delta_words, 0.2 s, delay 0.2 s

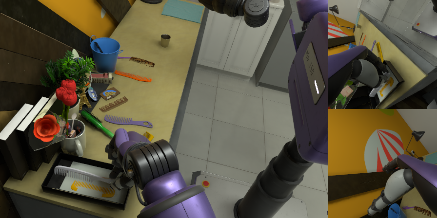R 62 387 1044, -99 12 -2, -3 -11 99, 168, tips 26 -18 216, 37 182 218, 7 183 219, -22 184 213, -49 181 180. L -35 784 465, -46 89 -1, -23 -13 -96, 0, tips 26 -68 217, 41 -94 219, 11 -94 219, -18 -76 97, -39 -73 89. Camera 836, 10 70 71, 99 -14 0

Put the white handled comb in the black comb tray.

R right 0 tipaway 0 L left 1 down 7 tipaway 0t501479492i498509496m499509495r500500499l500500500
